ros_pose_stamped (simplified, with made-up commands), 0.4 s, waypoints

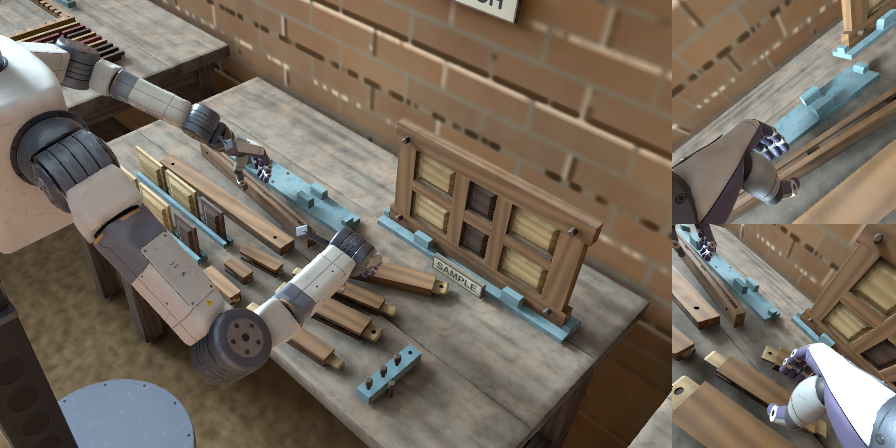R 512 -349 55, -6 16 -99, 93 36 0, 47, tips 15 16 124, 21 78 125, 4 78 125, -12 78 122, -27 80 109. L 583 55 52, -2 -12 -99, -99 13 0, 42, tips 15 -18 124, 21 -75 125, 4 -75 125, -12 -76 122, -27 -78 109. Base. Camera -209 -1052 1098, 52 54 -66, 72 -69 1
right_pose: {position: {x: 0.5124, y: -0.3493, z: 0.0550}, orientation: {x: -0.563, y: -0.822, z: -0.049, w: 0.071}}
right_gripper: {position: 0.0471}
right_thumb: {thumb_x: 0.0151, thumb_y: 0.0158, thumb_z: 0.1242}
right_index: {index_x: 0.0210, index_y: 0.0779, index_z: 0.1250}
right_middle: {middle_x: 0.0041, middle_y: 0.0779, middle_z: 0.1251}
right_ring: {ring_x: -0.0124, ring_y: 0.0783, ring_z: 0.1218}
right_little: {little_x: -0.0272, little_y: 0.0803, little_z: 0.1091}
left_pose: {position: {x: 0.5833, y: 0.0555, z: 0.0516}, orientation: {x: 0.657, y: -0.751, z: 0.039, w: 0.045}}
left_gripper: {position: 0.0417}
left_thumb: {thumb_x: 0.0152, thumb_y: -0.0184, thumb_z: 0.1243}
left_index: {index_x: 0.0210, index_y: -0.0751, index_z: 0.1253}
left_middle: {middle_x: 0.0041, middle_y: -0.0750, middle_z: 0.1254}
left_ring: {ring_x: -0.0124, ring_y: -0.0757, ring_z: 0.1217}
left_little: {little_x: -0.0273, little_y: -0.0783, little_z: 0.1092}
base: {forward: 0.0000, left: 0.0000, turn_left: 0.000}

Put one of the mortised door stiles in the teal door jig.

right_pose: {position: {x: 0.5125, y: -0.3492, z: 0.0551}, orientation: {x: -0.563, y: -0.822, z: -0.049, w: 0.071}}
right_gripper: {position: 0.0468}
right_thumb: {thumb_x: 0.0145, thumb_y: 0.0158, thumb_z: 0.1238}
right_index: {index_x: 0.0210, index_y: 0.0773, index_z: 0.1254}
right_middle: {middle_x: 0.0041, middle_y: 0.0781, middle_z: 0.1249}
right_ring: {ring_x: -0.0125, ring_y: 0.0782, ring_z: 0.1217}
left_pose: {position: {x: 0.5828, y: 0.0548, z: 0.0332}, orientation: {x: 0.657, y: -0.751, z: 0.044, w: 0.049}}
left_gripper: {position: 0.0415}
left_thumb: {thumb_x: 0.0152, thumb_y: -0.0177, thumb_z: 0.1246}
left_index: {index_x: 0.0209, index_y: -0.0744, index_z: 0.1255}
left_middle: {middle_x: 0.0041, middle_y: -0.0752, middle_z: 0.1254}
left_ring: {ring_x: -0.0125, ring_y: -0.0762, ring_z: 0.1217}
left_little: {little_x: -0.0273, little_y: -0.0781, little_z: 0.1092}
